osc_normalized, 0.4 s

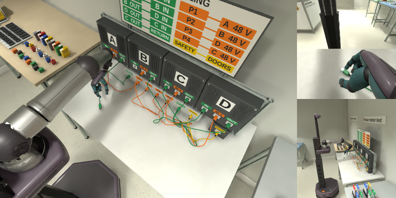R 498 131 892, -19 -53 -82, -94 34 0, 16, tips 15 25 124, 15 69 125, 6 44 74, -10 40 66, -21 40 59. Base. Camera 150 -438 1760, 47 32 -83, 60 -80 3

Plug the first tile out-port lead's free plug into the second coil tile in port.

[-0.088, 0.138, -0.130, -0.009, 0.003, -0.280, 0.65, 0.000, 0.000, 0.000, 0.000, 0.000, 0.000, 0.000, 0.000, 0.000, 0.000, 0.000, 0.000, 0.000, 0.000, 0.000, 0.000, 0.000, 0.000]
